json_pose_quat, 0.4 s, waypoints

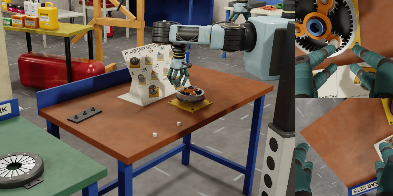R 564 -79 363, 0 0 -100, 0 100 0, 112, tips 19 -66 131, 19 66 131, -19 66 131, -19 -66 131. L 479 292 111, 0 0 -100, -35 94 0, 26, tips 18 21 131, 19 -21 131, -19 -19 130, -19 19 131. Base. Camera -1178 924 723, 89 -25 -37, -27 -96 1
{"right": {"position": [0.564, -0.079, 0.363], "rotation": [0.001, 0.000, -1.000, 0.001], "gripper": 0.112, "thumb": [0.019, -0.066, 0.131], "index": [0.019, 0.066, 0.131], "middle": [-0.019, 0.066, 0.131], "ring": [-0.019, -0.066, 0.131]}, "left": {"position": [0.479, 0.292, 0.111], "rotation": [0.001, -0.178, 0.984, -0.001], "gripper": 0.026, "thumb": [0.018, 0.021, 0.131], "index": [0.019, -0.021, 0.131], "middle": [-0.019, -0.019, 0.130], "ring": [-0.019, 0.019, 0.131]}, "base": [0.000, 0.000, 0.000]}

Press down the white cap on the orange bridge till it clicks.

{"right": {"position": [0.565, -0.079, 0.363]}, "left": {"position": [0.478, 0.292, 0.091], "rotation": [0.000, -0.178, 0.984, 0.000], "middle": [-0.019, -0.021, 0.131], "ring": [-0.019, 0.020, 0.131]}}
